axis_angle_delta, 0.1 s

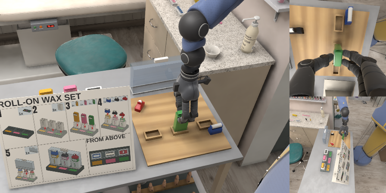R 556 -184 968, -2 1 -100, -87 49 3, 22, tips 0 -23 176, 15 22 178, -15 22 178. Base. Camera 119 511 1831, 48 -53 -70, -71 -71 5

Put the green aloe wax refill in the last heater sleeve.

position: 0.0 0.0 0.8; gripper: 0.4; thumb: 0.0 2.5 -1.1; index: 0.0 -1.9 -0.8; middle: 0.0 -1.9 -0.8
base: 0.0 0.0 0.0
